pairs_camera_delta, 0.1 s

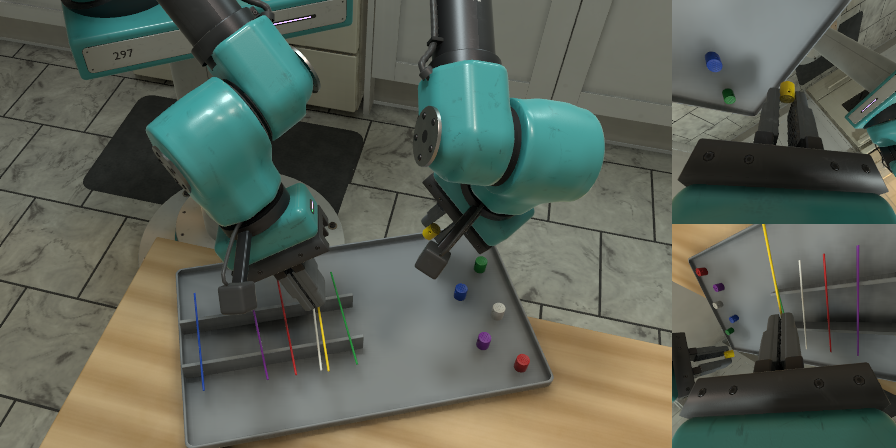R -26 64 692, 46 72 53, -89 39 24, 1. L 121 -4 762, -30 31 90, -62 -79 7, 13. Camera 659, 0 -65 -76

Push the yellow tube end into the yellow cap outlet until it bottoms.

R: position x=+17 y=-2 z=-4 rotation rx=+0.5 ry=+3.8 rz=-3.2 grip=-1 | L: position x=-5 y=+0 z=-6 rotation rx=+3.5 ry=-8.0 rz=-1.7 grip=-13
